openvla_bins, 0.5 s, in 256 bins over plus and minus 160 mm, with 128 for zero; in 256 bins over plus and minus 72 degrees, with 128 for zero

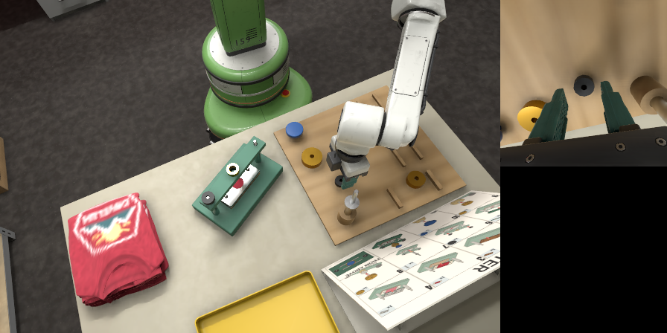R 225 20 867, 10 44 89, 29 84 -45, 44. Base. Camera 1660, -10 -45 -89

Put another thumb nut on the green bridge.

130 135 142 128 128 128 119 128 128 128
